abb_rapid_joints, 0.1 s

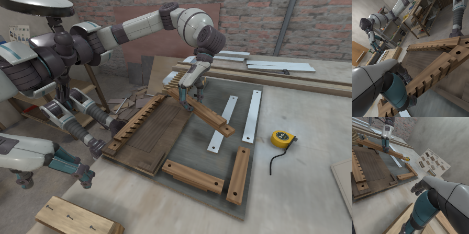R joints 129 85 -73 112 99 -70 -3, 655 -444 188, 0 0 -100, 86 51 0, 119, tips 21 -14 152, 30 130 154, 6 130 155. L joints 143 34 -105 84 137 -64 -87, 808 38 118, 23 -12 -97, 49 87 1, 34, tips 21 -30 153, 29 -84 155, 6 -85 154. Torso joints 258. Base. Camera 1013 -480 525, -38 66 -65, 89 44 -8
T_ROB_R: MoveAbsJ [128.8,85.4,-73.3,112.1,98.9,-69.7,-3.1], vmax, fine, tool0;
T_ROB_R: g_MoveTo 119.0;
T_ROB_R: Set_thumb [21.3,-13.6,151.9];
T_ROB_R: Set_index [29.9,129.6,153.6];
T_ROB_R: Set_middle [5.8,130.3,154.5];
T_ROB_L: MoveAbsJ [142.6,34.4,-105.0,83.7,137.1,-64.1,-87.0], vmax, fine, tool0;
T_ROB_L: g_MoveTo 33.6;
T_ROB_L: Set_thumb [21.3,-30.2,153.1];
T_ROB_L: Set_index [29.4,-83.8,154.9];
T_ROB_L: Set_middle [6.0,-84.5,154.1];
Set_torso [258.1];
Set_base [0.0,0.0,0.0];

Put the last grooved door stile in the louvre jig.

T_ROB_R: MoveAbsJ [129.1,85.5,-73.1,112.1,99.0,-70.0,-3.1], vmax, fine, tool0;
T_ROB_R: Set_thumb [21.2,-13.5,151.9];
T_ROB_L: MoveAbsJ [145.3,36.0,-107.6,89.1,134.3,-55.6,-76.2], vmax, fine, tool0;
T_ROB_L: g_MoveTo 18.7;
T_ROB_L: Set_thumb [25.5,-66.1,141.0];
T_ROB_L: Set_index [29.0,-58.1,146.5];
T_ROB_L: Set_middle [5.7,-73.5,150.6];
Set_torso [256.3];
Set_base [-0.1,0.0,0.0];
